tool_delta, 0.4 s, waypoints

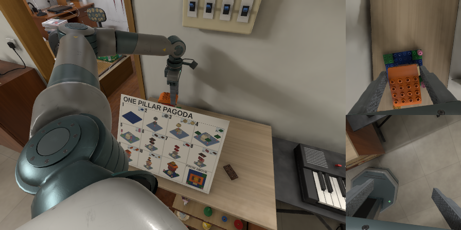R 478 366 -85, 0 100 0, 61 0 -79, 128. L 8 536 664, 0 100 0, -18 0 -98, 72. Base. Head 52 45. Camera 1471, 0 71 71, 100 0 0

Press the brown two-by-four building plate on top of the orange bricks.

R500500500500500500500 L532541459500501527500 B500500500 E500500
